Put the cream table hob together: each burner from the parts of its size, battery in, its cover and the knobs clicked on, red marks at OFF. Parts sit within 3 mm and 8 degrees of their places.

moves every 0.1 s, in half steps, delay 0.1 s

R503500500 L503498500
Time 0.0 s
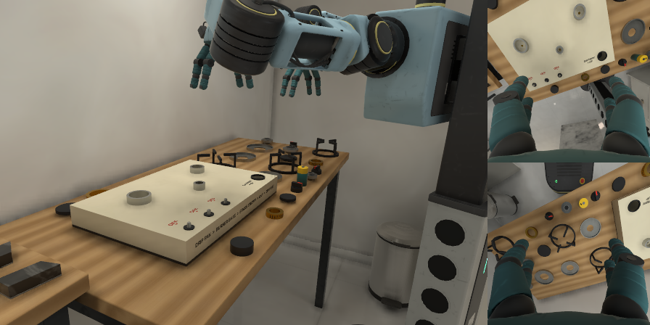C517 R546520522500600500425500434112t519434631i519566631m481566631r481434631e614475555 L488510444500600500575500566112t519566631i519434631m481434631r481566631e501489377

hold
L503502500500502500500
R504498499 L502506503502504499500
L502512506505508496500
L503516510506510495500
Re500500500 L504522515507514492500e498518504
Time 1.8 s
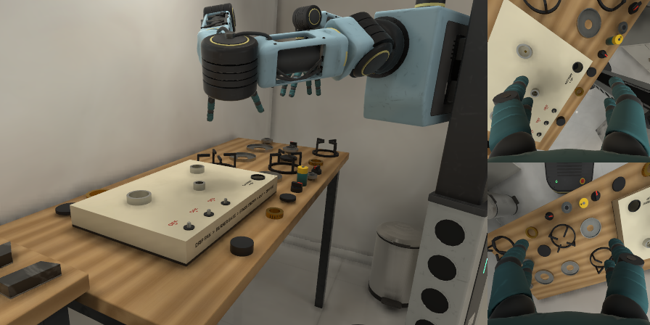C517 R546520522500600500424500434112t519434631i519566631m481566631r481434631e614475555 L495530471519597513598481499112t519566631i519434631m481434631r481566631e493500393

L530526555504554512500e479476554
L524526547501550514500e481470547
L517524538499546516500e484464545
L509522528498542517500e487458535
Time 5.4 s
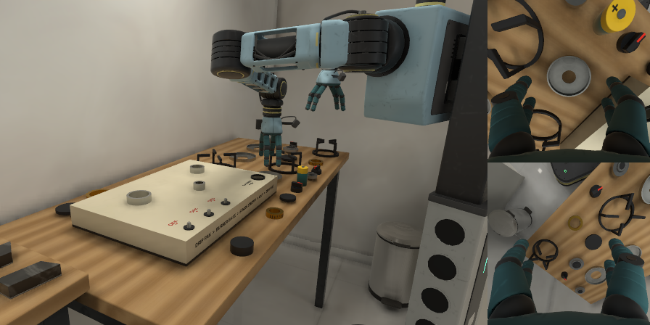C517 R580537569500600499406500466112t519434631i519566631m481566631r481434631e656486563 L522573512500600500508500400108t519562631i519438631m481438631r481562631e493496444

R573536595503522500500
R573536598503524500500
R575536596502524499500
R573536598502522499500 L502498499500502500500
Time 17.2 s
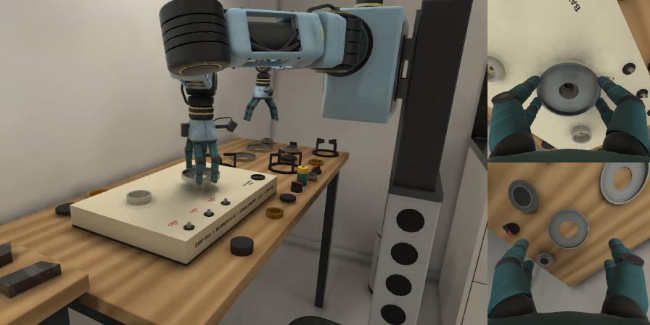C517 R519555613500600500407500464112t519434631i519566631m481566631r481434631e590491584 L474566446500600500539500408081t519549631i519452632m481450631r481549632e483493373

L500526497i502529498m502531498r502469498
L502524499i502529498m502531498r502469498
L502522499i502529498m502531498r502469498
L502514499i502529498m502531498r502469498
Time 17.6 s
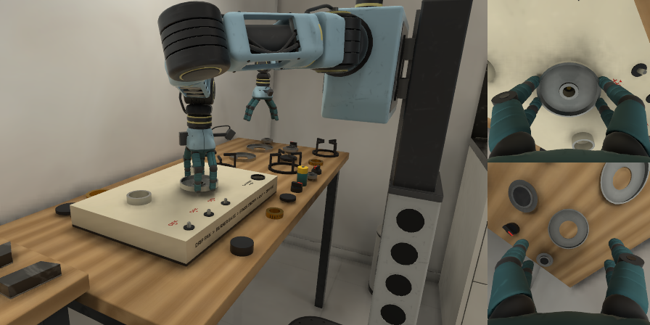C517 R519555613500600500407500464112t519434631i519566631m481566631r481434631e590491584 L474571446500600500539500408081t519549631i519452632m481450631r481549632e482494374

L502506499i502528498m502531498r502469498
Li502528498m502531498r502469498
Li502528498m502531498r502469498
Li502529498m502531498r502469498
Li502529498m502531498r502469498
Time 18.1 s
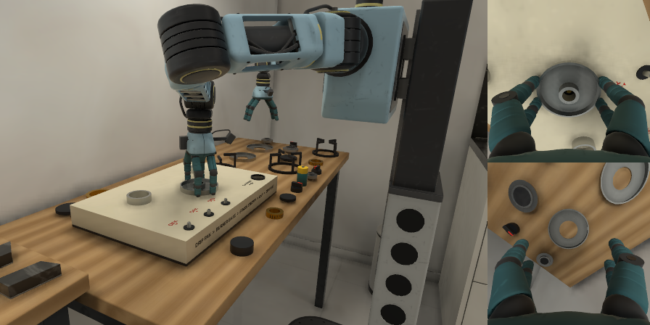C517 R519555613500600500407500464112t519434631i519566631m481566631r481434631e590491584 L474573446500600500539500408081t519549631i519452632m481450631r481549632e482495374

Rt500499500i500501500m500501500r500499500 Li502528498m502531498r502469498
Rt500493497i500508497m500508497r500492497 Li502528498m502531498r502469498
Rt500483491i500517491m500517491r500483491 Li502528498m502531498r502469498
Rt500476485i500524485m500524485r500476485 Li502528498m502531498r502469498
Rt500479485i500521484m500521484r500479484 Li502528498m502531498r502469498
Li502528498m502531498r502469498
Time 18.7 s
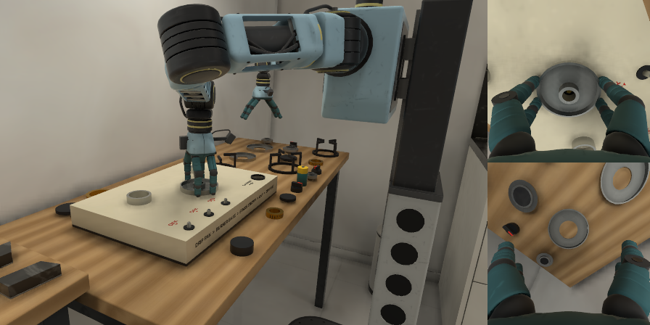C517 R519555613500600500407500464112t519410617i519588619m481588619r481412619e590491584 L474573446500600500539500408081t519549631i519452632m481450631r481549632e482495374

Li502528498m502531498r502469498
Li502528498m502531498r502469498
Li502528498m502531498r502469498
R502506499t500511507i500490506m500490506r500510506 Lt499489500i501517500m501519500r501481500
R502522499t500514508i500487508m500487508r500513508 Lt500498500i500503500m500503500r500497500
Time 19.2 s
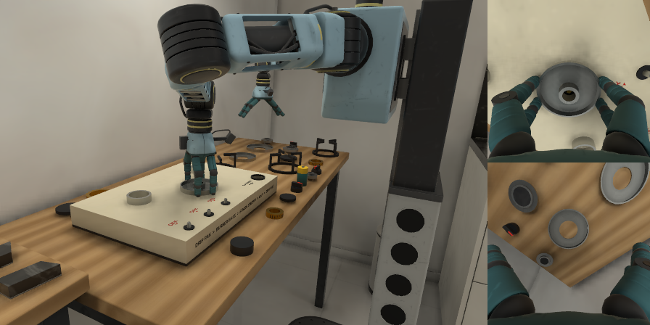C517 R519555613500600500407500464112t519408615i519589617m481589617r481411617e590491584 L474573446500600500539500408081t519549631i519452632m481450631r481550632e482495374

R502548499t500511506i500487508m500487508r500513508 Lt500502500i500498500m500498500r500502500
R500576497t500511507i500493504m500493504r500507504 L502498499t500504500i500496500m500496500r500504500
R502590499t500505503i500493503m500493503r500507503 L502492499t500508500i500492500m500493500r500508500
R503582498t500501501i500498501m500498501r500502501 L500478497t500517500i500484500m500485500r500515500
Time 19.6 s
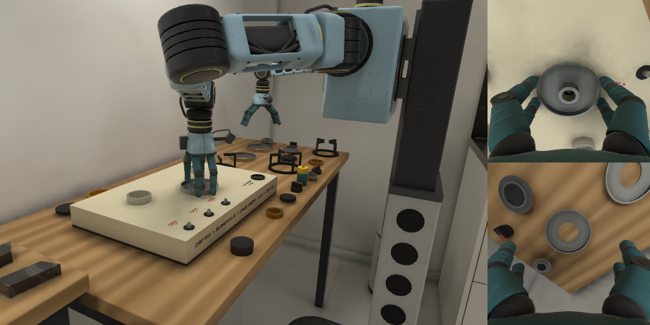C517 R519566613500600500407500464112t519423624i519576624m481576624r481424624e588495583 L474573446500600500539500408091t519554631i519447632m481446631r481554632e482494374

R503558498t500502501i500496502m500496502r500504502 L497460492t500513500i500487500m500488500r500512500
R503530498t500509504i500486506m500486506r500514506 L491446482t500506499
Rt500501500i500501500m500501500r500499500 L479440466i500498499
R500500497t500506503i500491504m500491504r500509504 L463444443
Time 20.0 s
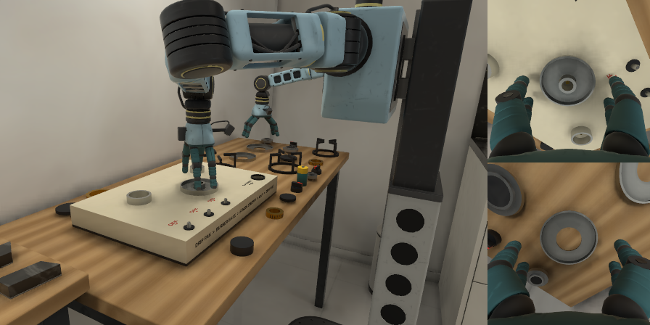C517 R520574613500600500407500464112t519428626i519569628m481569628r481431628e587497583 L472564444500600500539500408112t519566631i519434632m481434631r481566632e484492370

Rt500497500i500506498m500506498r500494498 L451452424
Rt500498500 L444458414
L448466419
L458474436
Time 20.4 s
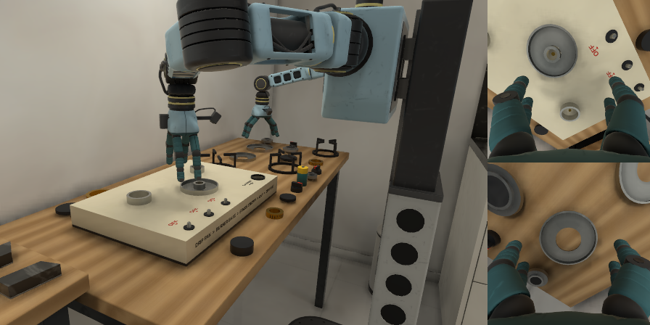C517 R519574613500600500407500464112t519426626i519573627m481573627r481427627e587497583 L463557431500600501539501408112t519566631i519434631m481434631r481566631e492490360

L473482455
L484488477
hold
L500498497
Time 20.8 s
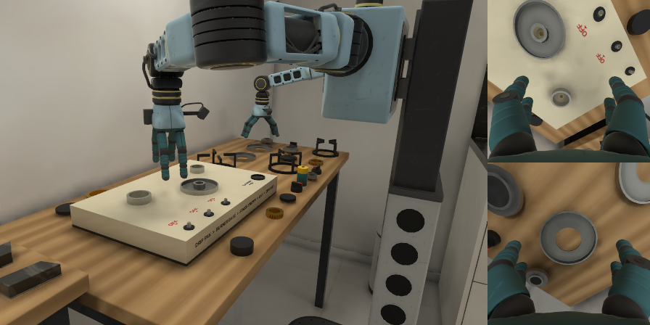C517 R519574613500600500407500464112t519426626i519574626m481574626r481426626e587497583 L459554425500600500538500408112t519566631i519434631m481434631r481566631e495490358

hold
hold
hold
L502500499
R502500499
L503500500
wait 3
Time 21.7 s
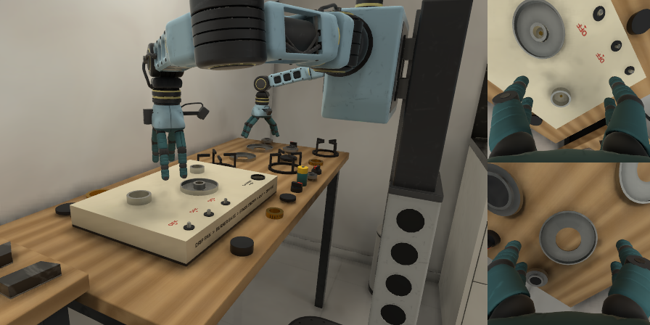C517 R519574613500600500407500464112t519426626i519574626m481574626r481426626e587498583 L459555425500600500539500408112t519566631i519434631m481434631r481566631e495490358

R502512499t500501501i500498501m500498501r500502501
R503526498502500499500t500506503i500490504m500490504r500510504
R503546498t500504503i500496503m500496503r500504503
R503558498t500507503i500491504m500491504r500509504
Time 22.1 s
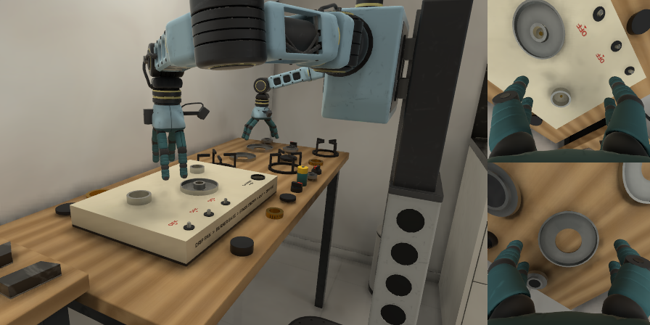C517 R520578613500600500407500464112t519430629i519569629m481569629r481431629e586499583 L459555425500600500539500408112t519566631i519434631m481434631r481566631e495490358

R503556500t500501500i500501500m500501500r500499500
R503544498
R503526498
Rt500499500
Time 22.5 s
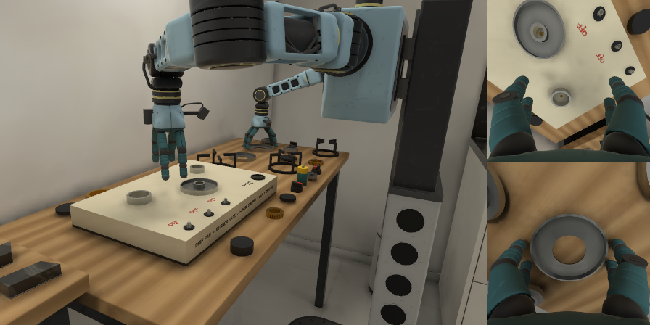C517 R520586613500600500407500464112t519431629i519569629m481569629r481431629e584502582 L459555425500600500539500408112t519566631i519434631m481434631r481566631e495490358

R502502499
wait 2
Rt500505502i500494502m500494502r500506502
Rt500512502i500488502m500488502r500512502
hold
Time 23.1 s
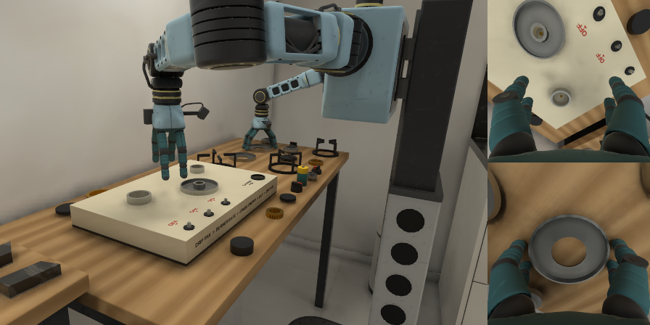C517 R520587613500600501407500464112t519433630i519567630m481567630r481433630e584503582 L459555425500600500539500408112t519566631i519434631m481434631r481566631e495490358

Rt500504501i500496501m500498501r500504501
Rt500507503i500487504m500486504r500513504
Rt500516504i500473505m500472505r500526505
Rt500523504i500463504m500462504r500537504
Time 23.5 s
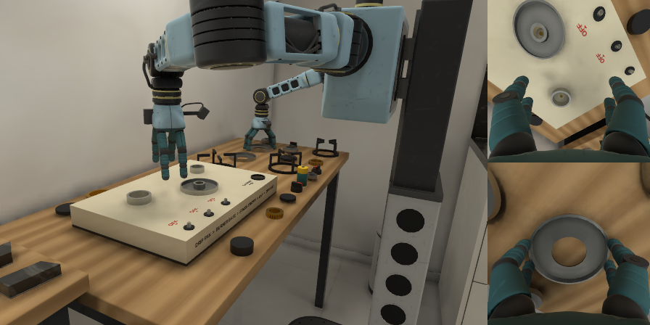C517 R520587613500600501407500464107t519439631i519562631m481562631r481438631e584503582 L459555425500600500539500408112t519566631i519434631m481434631r481566631e495490358

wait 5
R502496499
R499482496e501486502
R495464486
R483450462
R471446434
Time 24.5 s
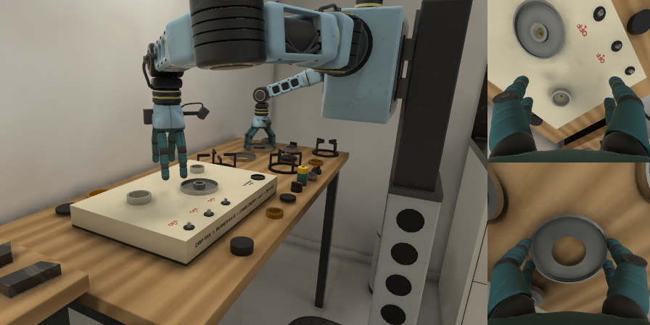C517 R519583612500600501407500464107t519439631i519562631m481562631r481438631e585500582 L459555425500600500539500408112t519566631i519434631m481434631r481566631e495490358

R459452408
R450456392500498500500
R446460385
R444460382e462492494
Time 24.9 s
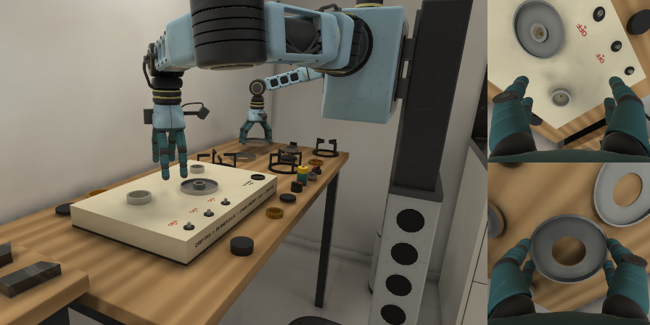C517 R512576596500600501407501463107t519439631i519562631m481562631r481438631e583498582 L459555425500600500539500408112t519566631i519434631m481434631r481566631e495490358

R445462380497498500500e453490491
R445464380e446488489
R445464380498498501500 Le496498501
R447466382
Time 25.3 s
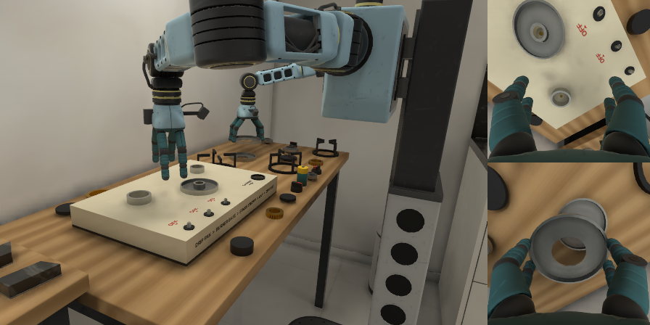C517 R502569576501600500407501463107t519439631i519562631m481562631r481438631e574496581 L459555425500600500539500408112t519566631i519434631m481434631r481566631e495490358

R445470380500498500500
R445474380
R444476379498498501500
R444476379498498501500
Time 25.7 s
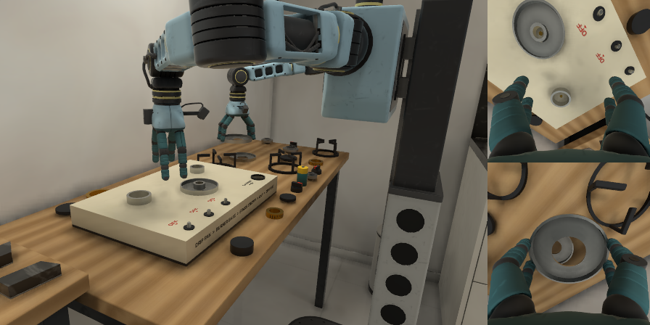C517 R492564555501600501408501462107t519439631i519562631m481562631r481438631e562495575 L459555425500600500539500408112t519566631i519434631m481434631r481566631e495490358

R445478380498498501500
R445478380
R445478380498498501500e421496434
R445478380e422496426
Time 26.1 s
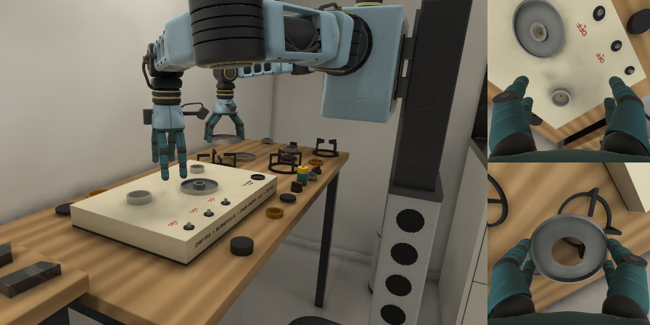C517 R481561534501600501408501461107t519439631i519562631m481562631r481438631e548496566 L459555425500600500539500408112t519566631i519434631m481434631r481566631e495490358

R445478380e421494414
R445478380498498501500e425494406
R447478382
R450480390500496503500
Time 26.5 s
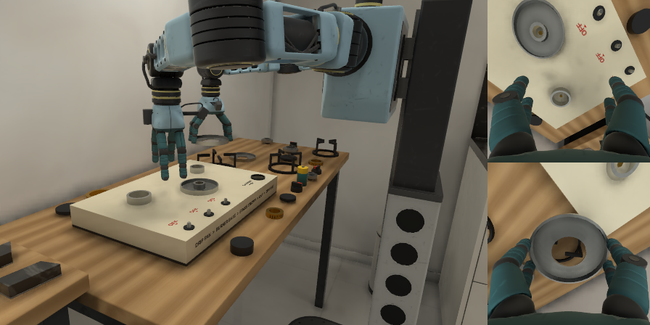C517 R471558513501600500408501460107t519439631i519562631m481562631r481438631e535494550 L459555425500600500539500408112t519566631i519434631m481434631r481566631e495490358

R460482409t498522503i501464503m501464503r501536503
R473486435i501464503m501464503r501536503
R485492464i501464503m501464503r501536503
Ri501464503m501464503r501536503
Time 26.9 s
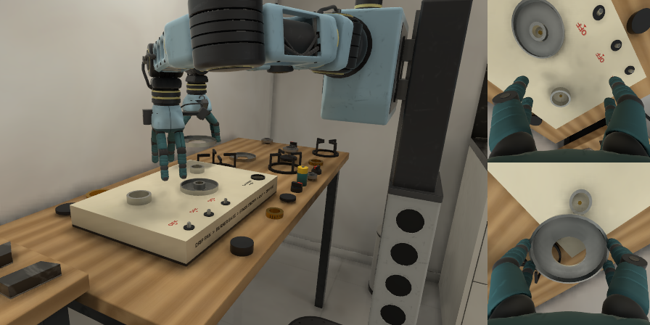C517 R464555498501600501409501459107t519439631i519562631m481562631r481438631e529494538 L459555425500600500539500408112t519566631i519434631m481434631r481566631e495490358

Ri501464503m501464503r501536503
Ri501464503m501464503r501536503
Ri501464503m501464503r501536503
Ri501464503m501464503r501536503
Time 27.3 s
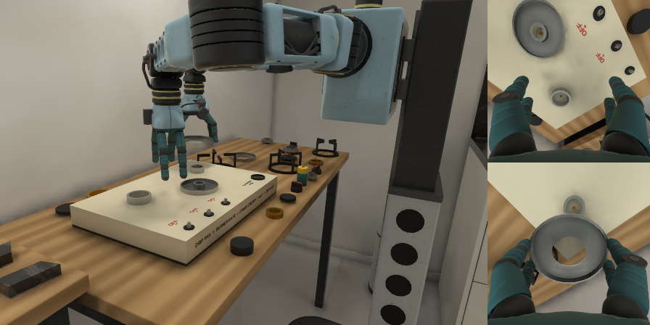C517 R463555497500600500409500459107t519439631i519562631m481562631r481438631e529494537 L459555425500600500539500408112t519566631i519434631m481434631r481566631e495490358

Ri501464503m501464503r501536503
R504496502i501464503m501464503r501536503
R505498504i501464503m501464503r501536503
Ri501464503m501464503r501536503
R505498504i502464503m502464503r502536503
Ri502464503m502464503r502536503
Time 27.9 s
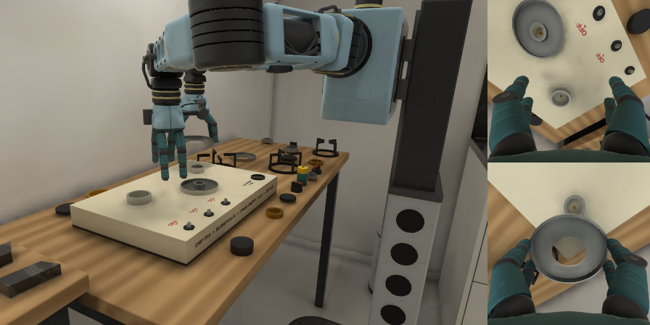C517 R464555497500600500409500459107t519439631i519562631m481562631r481438631e529494538 L459555425500600500539500408112t519566631i519434631m481434631r481566631e495490358

Ri502464503m502464503r502536503
Ri502464503m502464503r502536503
Ri502464503m502464503r502536503
Ri502464503m502464503r502536503 B500503502
Ri502464503m502464503r502536503 B499512510
Ri502464503m502464503r502536503 B498524520
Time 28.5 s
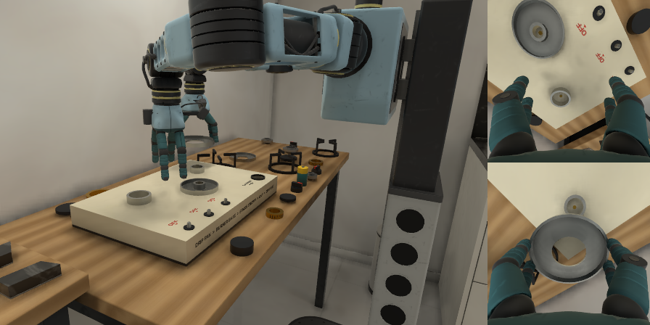C517 R463555496500600500409500459107t519439631i519562631m481562631r481438631e527494535 L459554424500600500539500408112t519566631i519434631m481434631r481566631e496490355

Ri502464503m502464503r502536503 B497535529
Ri502464503m502464503r502536503 B496544536
Ri502464503m502464503r502536503 B496550541
Ri502464503m502464503r502536503 B495552542
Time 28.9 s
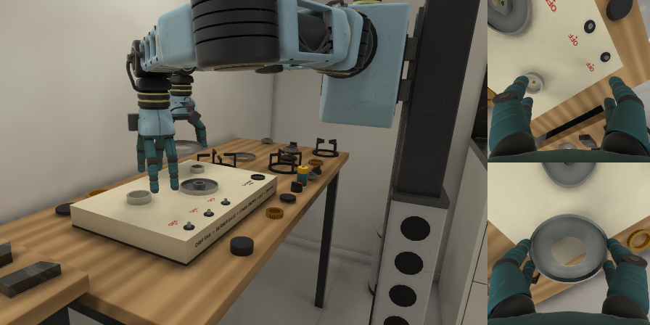C517 R454555469500600500413500450107t519439631i519562631m481562631r481438631e513494512 L457555397500600500548500412112t519566631i519434631m481434631r481566631e500490329

Ri502464503m502464503r502536503 B495550541
Ri502464503m502464503r502536503 B496545538
R505496506i502464503m502464503r502536503 B497538533
Ri502464503m502464503r502536503 B498529524
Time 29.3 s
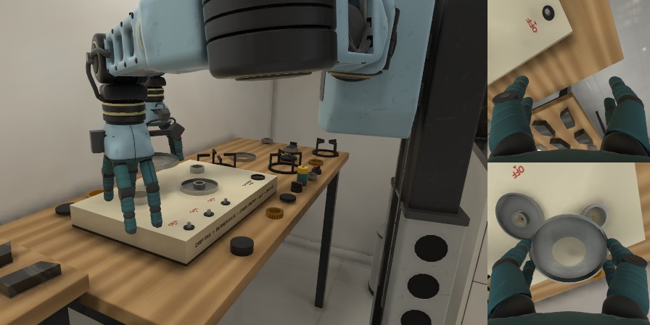C517 R446555433500600501420500440107t519439631i519562631m481562631r481438631e499494485 L457555361500600500558500418112t519566631i519434631m481434631r481566631e508490302

Ri502464503m502464503r502536503 B499517514
Ri502464503m502464503r502536503
Ri502464503m502464503r502536503
Ri502464503m502464503r502536503
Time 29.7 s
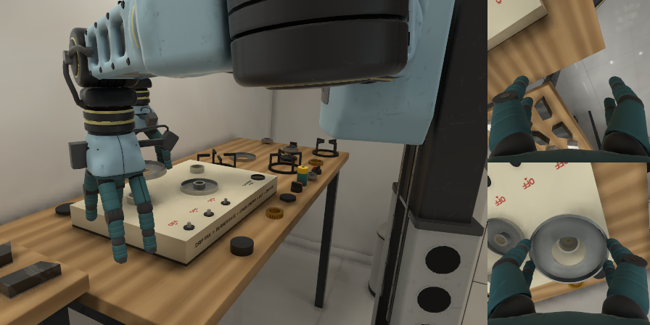C517 R444555422500600501422500437107t519439631i519562631m481562631r481438631e497494479 L458555351500600500561500421112t519566631i519434631m481434631r481566631e510490296

Ri502464503m502464503r502536503
Ri502464503m502464503r502536503
Ri502464503m502464503r502536503
Ri502464503m502464503r502536503
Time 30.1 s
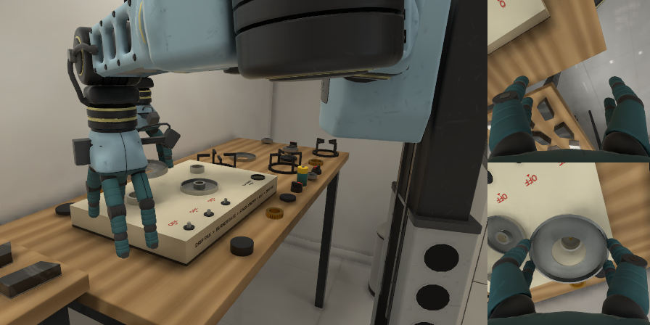C517 R444555423500600500422500437107t519439631i519562631m481562631r481438631e497494478 L458555352500600500561500421112t519566631i519434631m481434631r481566631e510490296

Ri502464503m502464503r502536503
Ri502464503m502464503r502535503
Ri502464503m502464503r502535503
Ri502464503m502464503r502536503
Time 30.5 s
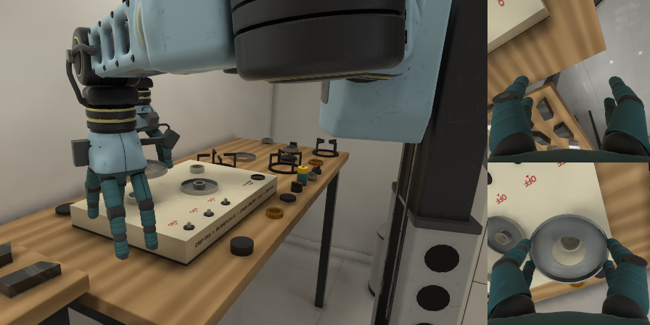C517 R444555423500600500422500437107t519439631i519562631m481562631r481438631e497494478 L458555352500600500561500421112t519566631i519434631m481434631r481566631e510490296

Ri502464503m502464503r502536503
Ri502464503m502464503r502536503
R503510500i502464503m502464503r502535503
R503528498i502464503m502464503r502535503
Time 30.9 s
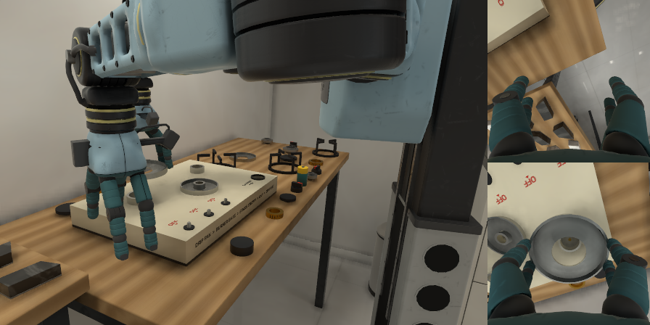C517 R444555423500600500422500437107t519439631i519562631m481562631r481438631e497495478 L458555352500600500561500421112t519566631i519434631m481434631r481566631e510490296

R504540495i502464503m502464503r502535503
R502542493i502464503m502464503r502536503
R504530495i502464503m502464503r502536503
Ri502464503m502464503r502535503
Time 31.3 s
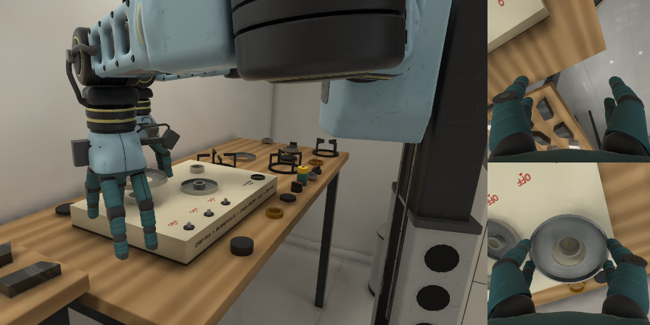C517 R444562422500600500422500437107t519439631i519562631m481562631r481438631e497498476 L458555352500600500561500421112t519566631i519434631m481434631r481566631e510490296

Ri502464503m502464503r502535503
Ri502464503m502464503r502535503
R502498503i502465503m502464503r502535503
Ri502465503m502464503r502535503
Ri502464503m502464503r502535503
Ri502464503m502464503r502535503
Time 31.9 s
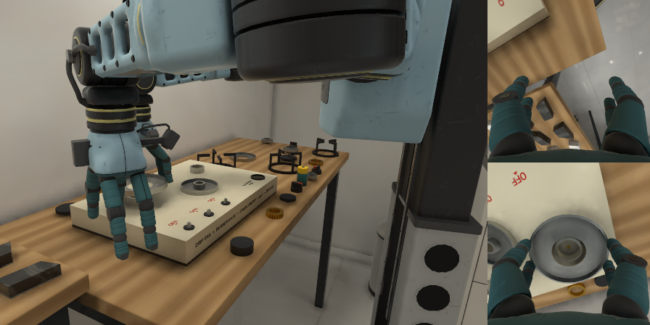C517 R444563422500600500422500437107t519439631i519562631m481562631r481438631e497499476 L458555352500600500561500421112t519566631i519434631m481434631r481566631e510490296

Ri502465503m502464503r502535503
Ri502465503m502464503r502535503
Ri502465503m502464503r502535503
Ri502464503m502464503r502535503
Ri502464503m502464503r502535503
Ri502465503m502464503r502535503
R501502504i502465503m502464503r502535503
R497510510i502465503m502464503r502535503
R494520515i502465503m502464503r502535503
R495526514i502465503m502464503r502535503
R499528508i502465503m502464503r502535503
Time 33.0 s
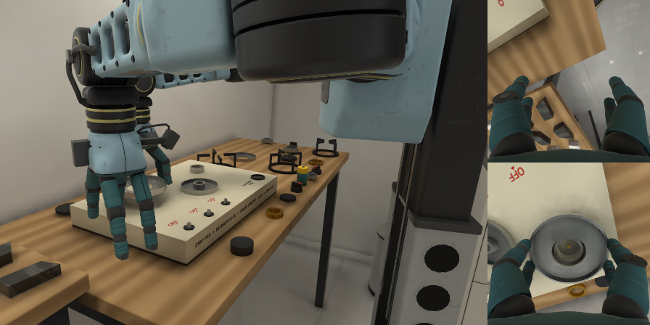C517 R443566423500600500422500437107t519439631i519562631m481562631r481438631e497500476 L458555352500600500561500421112t519566631i519434631m481434631r481566631e510490296

R502526503i502465503m502464503r502535503
R503524500i502465503m502464503r502535503
R503520500i502465503m502464503r502535503
R501516502i502465503m502464503r502535503
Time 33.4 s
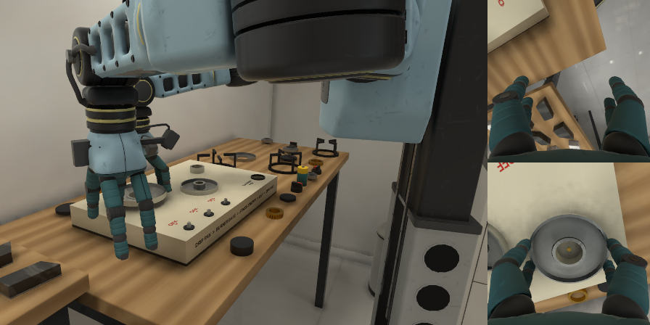C517 R443571424500600500422500437107t519439631i519562631m481562631r481438631e498503475 L458555352500600500561500421112t519566631i519434631m481434631r481566631e510490296

R504510502i502465503m502464503r502535503
Ri502465503m502464503r502535503
Ri502465503m502464503r502535503
Ri502465503m502464503r502535503
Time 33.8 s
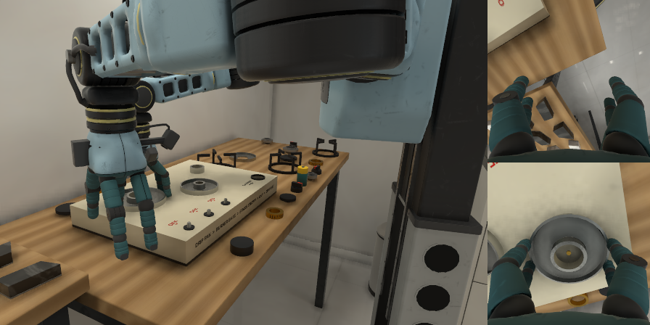C517 R443573424500600500422500437108t519439631i519562631m481563631r481438631e498503475 L458555352500600500561500421112t519566631i519434631m481434631r481566631e510490296

Ri502465503m502464503r502535503
Rt499519503i502470504m502469504r502530504
R501498502t499508502i501488503m501487503r501512503
Rt500499500i500501500m500501500r500499500
Rt500497500i500503500m500503500r500497500
Rt500496500i500504500m500504500r500496500
Rt500489495i500510495m500510495r500489495
Rt500490496i500509496m500508496r500491496
Rt500494497i500506497r500494497
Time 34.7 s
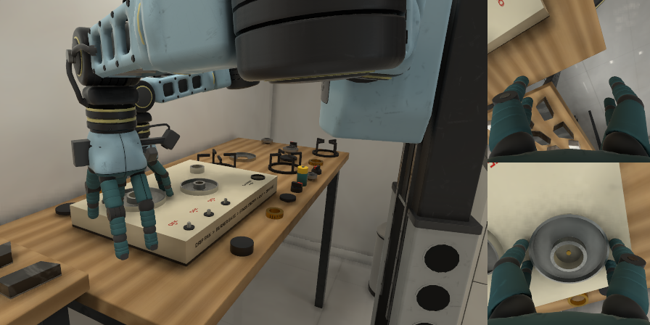C517 R443573424500600500422500437112t519430628i519570629m481570629r481430629e498503475 L458555352500600500561500421112t519566631i519434631m481434631r481566631e510490296

Rm500502499
hold
R504496502
R504482502
R504464502
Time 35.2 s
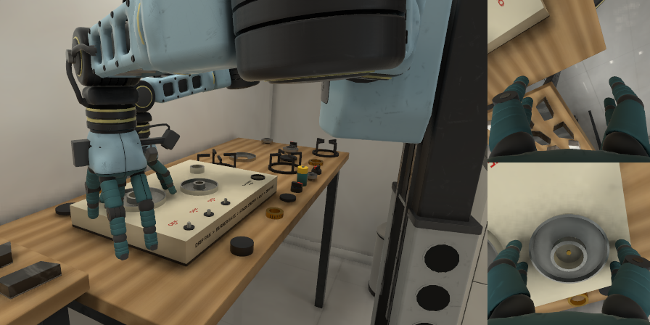C517 R443572424500600500422500437112t519426627i519573627m481573627r481426627e498503475 L458555352500600500561500421112t519566631i519434631m481434631r481566631e510490296

R503452500
R501448502e498470507
R502460503
hold
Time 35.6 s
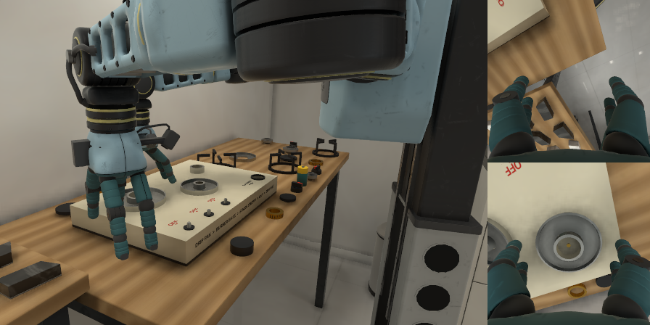C517 R443564424500600500422500437112t519426627i519573627m481573627r481426627e497499477 L458555352500600500561500421112t519566631i519434631m481434631r481566631e510491296

hold
hold
R503498500
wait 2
R513498517t500504503i500495503m500496503r500506503
